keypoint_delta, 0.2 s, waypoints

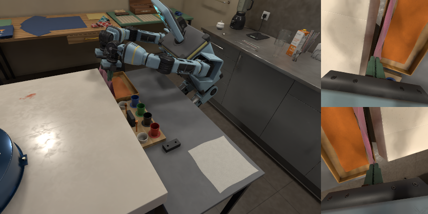R -354 659 1168, -21 97 -11, -85 -23 -47, 2. L -278 660 1024, -20 97 -12, 85 23 46, 2. Base. Camera 1604, 5 65 76, 100 -7 0

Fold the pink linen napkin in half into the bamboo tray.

R500503500496500498504502502 L501504501495498496502500501 B500500500
